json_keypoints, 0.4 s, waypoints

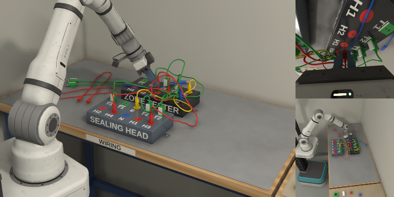R 653 106 93, 38 -40 -83, 72 70 -1, 11. Base. Camera -534 -1001 805, 65 63 -43, 70 -71 2
{"arm": {"points": [607.6, 154.4, 192.7, 641.8, 95.3, 92.8, 664.3, 117.2, 92.5]}, "base": [0.0, 0.0, 0.000]}

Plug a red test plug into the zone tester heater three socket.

{"arm": {"points": [607.8, 154.4, 187.3, 646.1, 99.2, 87.4, 660.6, 113.3, 87.2]}, "base": [-0.3, 0.0, 0.000]}
